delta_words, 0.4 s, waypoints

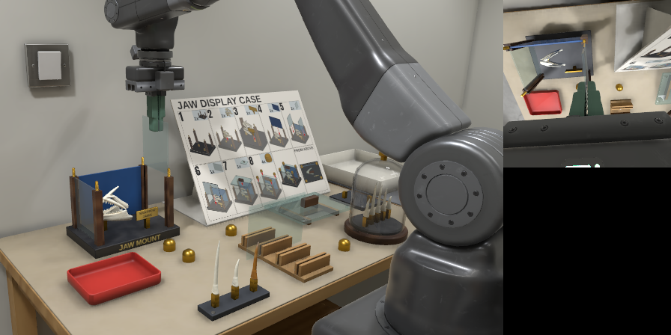R -190 207 1020, 0 100 -1, 75 0 66, 2. Base. Camera 436, 1 27 96, 100 -4 0

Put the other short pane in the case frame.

R down 49 tipaway 0 close 2 B500500500
